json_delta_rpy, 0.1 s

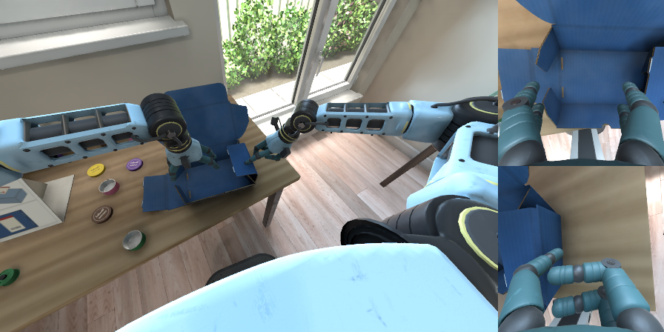R 443 -209 52, 21 35 -91, -3 -93 -36, 0, tips 17 -33 133, 19 -21 85, -19 -21 80, -19 -80 121. L 447 34 114, 18 -2 -98, -3 -100 2, 112, tips 19 66 131, 19 -66 131, -19 -66 131, -19 66 131. Base. Head -20 55. Camera 115 -24 537, 54 -20 -82, -35 -94 0

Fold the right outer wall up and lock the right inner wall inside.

{"right": {"position": {"x": 0.5, "y": 0.7, "z": -4.9}}, "left": {"position": {"x": -0.9, "y": -8.2, "z": -5.6}, "rotation": {"roll": -0.4, "pitch": 0.4, "yaw": -0.1}}}
